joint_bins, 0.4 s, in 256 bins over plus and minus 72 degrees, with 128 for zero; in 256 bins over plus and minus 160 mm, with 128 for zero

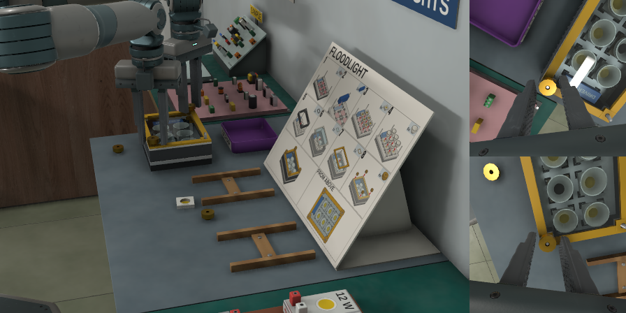R joints 99 9 -99 94 -81 82 -16, 564 56 76, 0 0 -100, 98 17 0, 36. L joints 90 48 -86 109 -89 94 39, 575 262 77, 0 0 -100, -37 -93 0, 35. Torso joints 649. Base. Camera 1112 -1189 657, -26 87 -42, 96 27 -2

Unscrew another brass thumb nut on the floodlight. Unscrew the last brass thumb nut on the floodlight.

131 127 123 128 131 124 210 71 128 128 128 128 128 128 45 70 128 128 128 128
